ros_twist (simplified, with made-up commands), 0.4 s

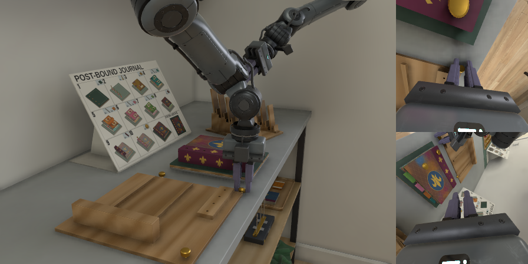R 337 -145 1061, 30 79 -54, 16 52 84, 13. L 250 99 838, 0 0 -100, -99 -13 0, 17. Base. Camera 23 872 1220, 39 -87 -29, -91 -41 -1

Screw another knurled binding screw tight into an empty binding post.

right_twist: {linear: {x: 0.000, y: 0.000, z: 0.000}, angular: {x: 0.00, y: 0.00, z: 0.00}}
right_gripper: {position: 0.013}
left_twist: {linear: {x: 0.006, y: 0.013, z: 0.055}, angular: {x: 0.00, y: 0.00, z: 0.11}}
left_gripper: {position: 0.010}
cmd_vel: {linear: {x: 0.000, y: 0.000}, angular: {z: 0.000}}
